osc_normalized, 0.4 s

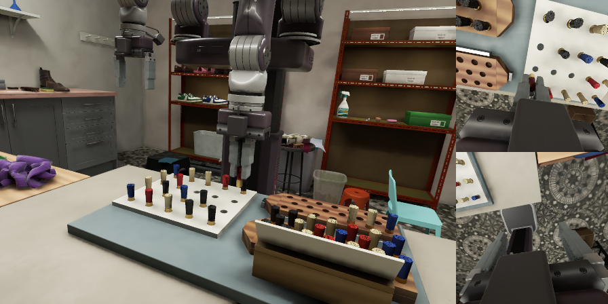R 318 -202 248, 0 0 -100, 0 -100 0, 94. L 433 179 97, 1 0 -100, 1 -100 0, 13. Base. Camera 915 362 270, -88 -39 -25, -42 91 6

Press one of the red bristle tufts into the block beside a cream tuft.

[-0.001, 0.001, 0.000, 0.000, 0.000, 0.000, -1.00, -0.013, 0.464, 0.094, 0.000, 0.000, 0.000, 0.99, 0.000, 0.000, 0.000]
